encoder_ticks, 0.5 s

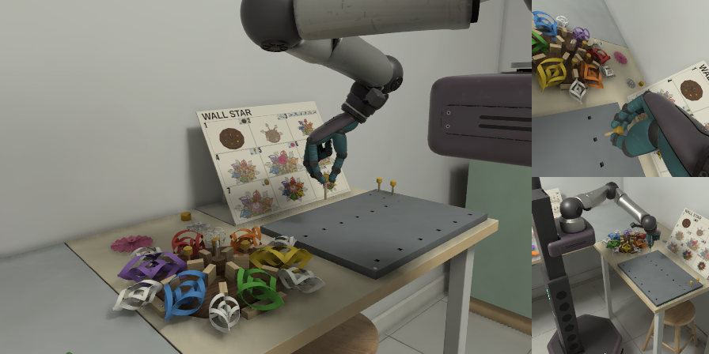R joints -28 93 -73 107 -52 -97 53, 498 -81 121, 0 0 -100, 72 69 0, 7, tips 15 35 124, 24 55 125, 6 59 125, -10 43 56, -22 42 51. Torso joints 836. Base. Camera -92 581 339, 74 -62 -24, -65 -76 -3
1730,3102,1212,3269,1455,946,2655,7,15,35,124,24,55,125,6,59,125,-10,43,56,-22,42,51,836,0,0,2048

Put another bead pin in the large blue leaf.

1492,3079,1230,3269,1430,959,2638,0,15,48,120,23,50,123,5,51,121,-10,44,55,-21,41,52,836,0,0,2048
